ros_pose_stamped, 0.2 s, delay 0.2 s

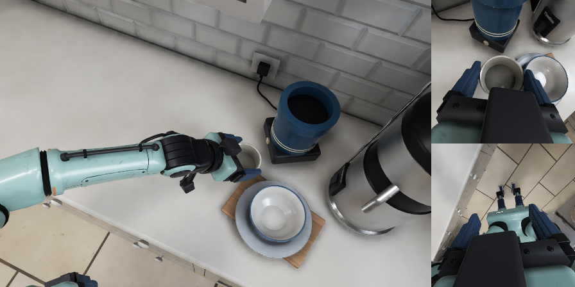R 296 25 327, 0 0 -100, 0 -100 0, 94. L 639 248 153, 73 6 -68, 8 -100 0, 82. Camera 439 7 781, 21 42 -88, 93 -37 5
right_pose: {position: {x: 0.2965, y: 0.0250, z: 0.3275}, orientation: {x: 1.000, y: 0.000, z: 0.000, w: 0.000}}
right_gripper: {position: 0.0940}
left_pose: {position: {x: 0.6387, y: 0.2478, z: 0.1529}, orientation: {x: -0.916, y: -0.036, z: -0.398, w: 0.015}}
left_gripper: {position: 0.0822}

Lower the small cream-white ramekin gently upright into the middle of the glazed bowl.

right_pose: {position: {x: 0.2965, y: 0.0250, z: 0.3276}, orientation: {x: 1.000, y: 0.000, z: 0.000, w: 0.000}}
left_pose: {position: {x: 0.6710, y: 0.1403, z: 0.1469}, orientation: {x: -0.915, y: 0.038, z: -0.401, w: -0.021}}
left_gripper: {position: 0.0700}
